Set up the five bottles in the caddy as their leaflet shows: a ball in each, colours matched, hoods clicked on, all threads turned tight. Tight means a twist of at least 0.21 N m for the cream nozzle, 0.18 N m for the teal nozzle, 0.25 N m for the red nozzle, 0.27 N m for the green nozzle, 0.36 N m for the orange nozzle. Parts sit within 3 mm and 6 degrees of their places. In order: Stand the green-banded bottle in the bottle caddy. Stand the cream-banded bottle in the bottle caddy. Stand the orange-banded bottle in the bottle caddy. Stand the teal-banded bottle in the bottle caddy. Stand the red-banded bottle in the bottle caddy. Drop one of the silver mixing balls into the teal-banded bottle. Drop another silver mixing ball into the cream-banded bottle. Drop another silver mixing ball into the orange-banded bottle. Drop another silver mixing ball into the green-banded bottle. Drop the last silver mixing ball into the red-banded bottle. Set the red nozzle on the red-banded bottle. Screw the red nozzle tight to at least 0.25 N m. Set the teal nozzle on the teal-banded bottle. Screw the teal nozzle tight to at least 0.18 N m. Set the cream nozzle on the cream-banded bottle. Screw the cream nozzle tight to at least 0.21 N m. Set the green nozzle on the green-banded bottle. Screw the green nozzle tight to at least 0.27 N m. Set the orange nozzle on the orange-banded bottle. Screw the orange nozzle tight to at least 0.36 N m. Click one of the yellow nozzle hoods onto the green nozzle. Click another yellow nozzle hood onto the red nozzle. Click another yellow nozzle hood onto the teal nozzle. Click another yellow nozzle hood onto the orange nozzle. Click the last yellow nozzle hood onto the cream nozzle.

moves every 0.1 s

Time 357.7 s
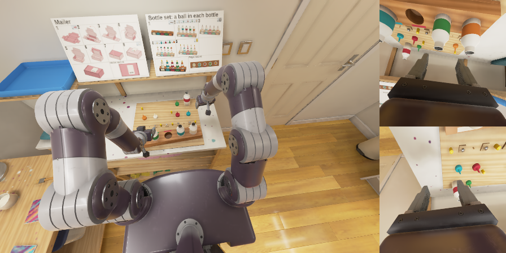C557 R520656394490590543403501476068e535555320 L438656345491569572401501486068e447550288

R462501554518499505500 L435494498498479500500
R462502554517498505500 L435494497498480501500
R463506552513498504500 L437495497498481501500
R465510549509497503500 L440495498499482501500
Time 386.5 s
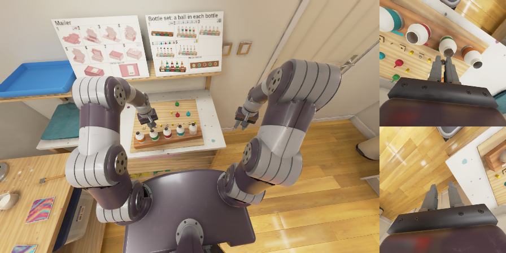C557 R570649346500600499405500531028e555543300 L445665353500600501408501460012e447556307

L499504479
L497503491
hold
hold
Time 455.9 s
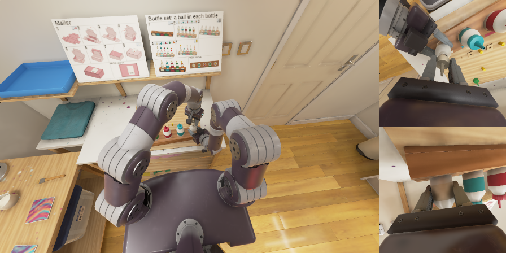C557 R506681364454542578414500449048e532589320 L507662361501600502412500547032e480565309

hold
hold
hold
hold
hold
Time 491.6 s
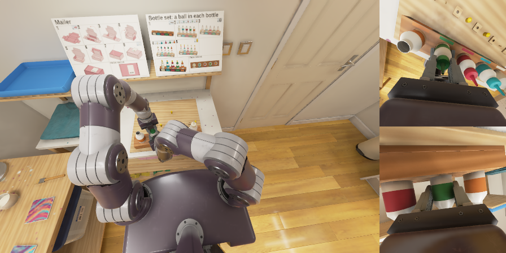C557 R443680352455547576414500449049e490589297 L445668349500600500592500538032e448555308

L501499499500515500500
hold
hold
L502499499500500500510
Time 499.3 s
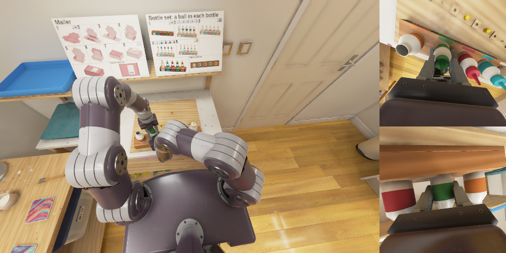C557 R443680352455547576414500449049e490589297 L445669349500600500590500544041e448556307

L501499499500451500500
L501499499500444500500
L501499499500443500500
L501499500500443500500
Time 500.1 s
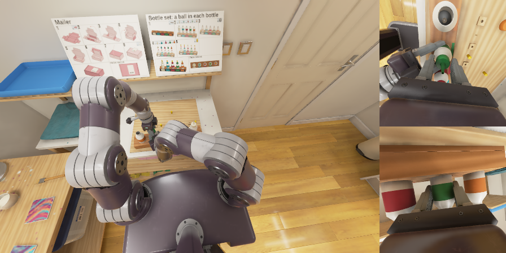C557 R443680352455547576414500449049e490589297 L445669349500600500493500600041e448556307

hold
L501499499500500500481
hold
hold
hold
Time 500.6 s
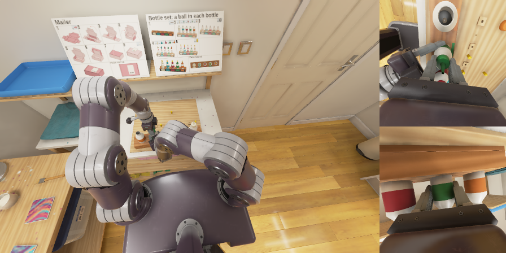C557 R443681352455547576414500449049e490589297 L445669349500600500493500600031e448556307

L501499499500506500500
L501499499500519500500
L501499499500530500500
L501499499500534500500
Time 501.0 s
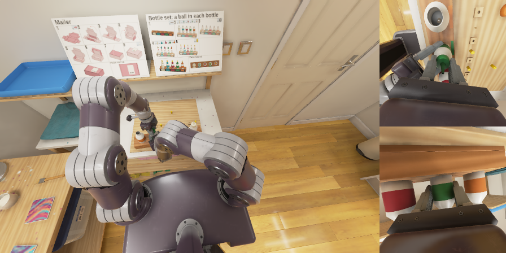C557 R443680352455547576414500449049e490589297 L445669349500600500519500598031e448556307

L501499499501531500500
L501499499501524500500
L501499499500519501500
L501499500500517501500
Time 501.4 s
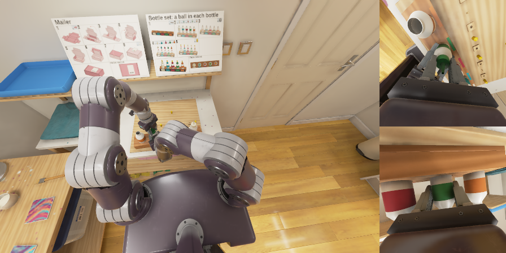C557 R443680352455547576414500449049e490589297 L445669349500600500555500583031e448556307

L501499500500517500500
L501499499501518500500
L501499499501516500500
L501499499500511500500
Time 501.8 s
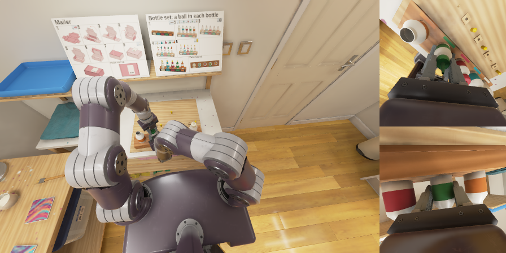C557 R443680352456547577413500450049e490589296 L445669349500600500574500568031e448556307

R501499499500500500500 L501499499500497500500
hold
hold
hold
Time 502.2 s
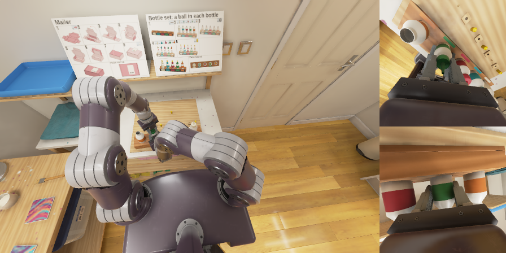C557 R443681352455547576414500449049e490589297 L445669349500600500573500568031e448556307

hold
R501499499500501500519 L501499499500499500513
hold
hold
hold
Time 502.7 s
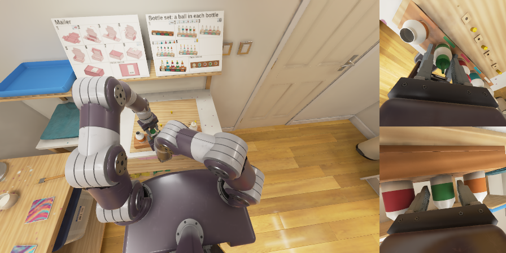C557 R443681352455547576414500449068e490589296 L445669349500600499573500569044e448556307

R502497498 L501496500
R507492489 L500487501500499500500
R512487481 L496480505500496499500
R513486479 L488482517499487499500
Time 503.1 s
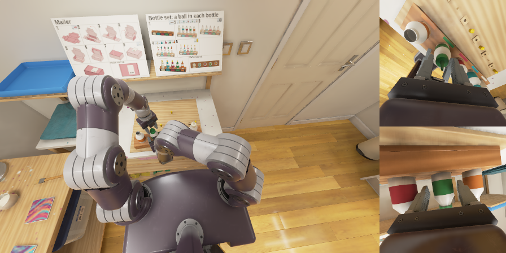C557 R446678348455547576414500450068e491586294 L444664350501600499570500571044e448554305

R511488482 L481489528498475498500
R506494490 L479501532498462497500
L480509531499453497500
L482512528499450497500
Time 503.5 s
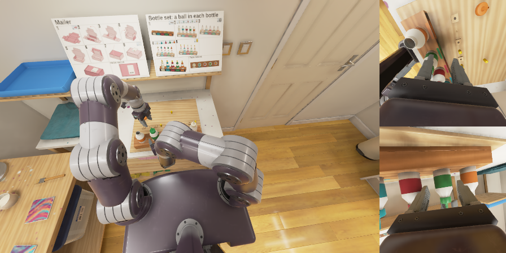C557 R449675343455547576414500450068e492582291 L435664363506600498524500597044e441560313

L484512525500449497500
L485512523501449498500
L485512523502448498500
L486512524503448498500
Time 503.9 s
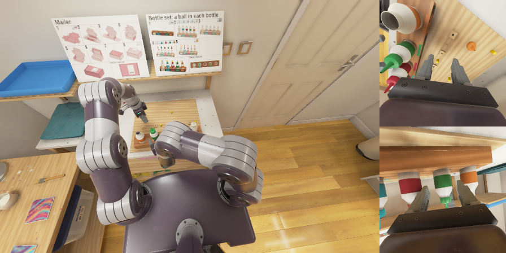C557 R449675343456547576414500450068e492582291 L428669374509600504449501586044e436569319

L485513525503449499500
L484514526503448499500
L484516526503449499500
L483519527504451499500
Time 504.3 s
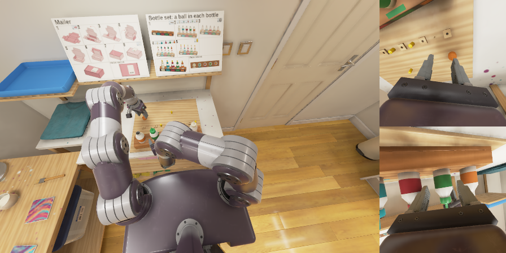C557 R449675343456547576414500450068e492582290 L420676386504599512403501524044e433579324

L484520525504456500500
L489518519503468501500
L495514511502481501500
L499507504
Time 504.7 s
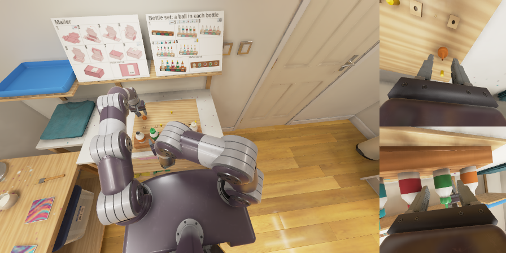C557 R449675343456547576414500450068e492582290 L415684394497599516403501475044e432590328

hold
hold
hold
hold
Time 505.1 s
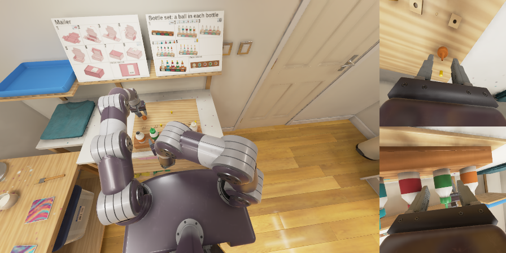C557 R449675343456547576414500450068e492582290 L415685394496599516403500474044e432590329

L501507500
L501516501
L501524502
L501527502
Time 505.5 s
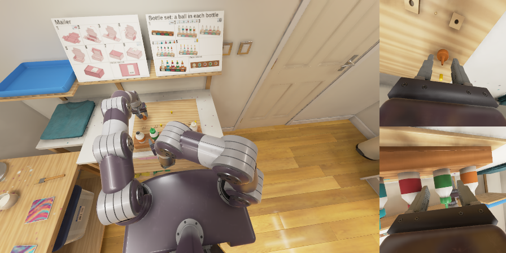C557 R449675343456547576414500450068e492582290 L415691395496599516403500474044e432596330

L501521501
L501511500
L501504499
hold
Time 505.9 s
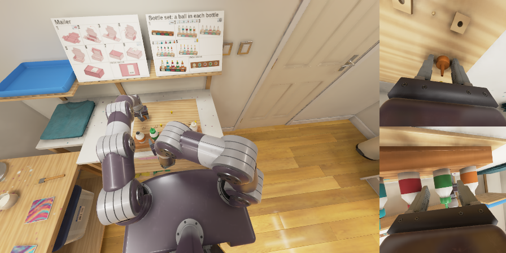C557 R449675343456547576414500450068e492582290 L415698395496599516403500474044e432602331

hold
L501498500
L501498500500500500477
hold
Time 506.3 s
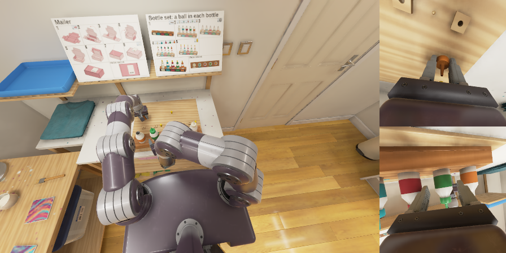C557 R449675343456547576414500450068e492582290 L415698396496599516403500474032e432602331

hold
hold
R501497499 L501497498
R499489498 L501489493
R496478497 L502478486500499501500
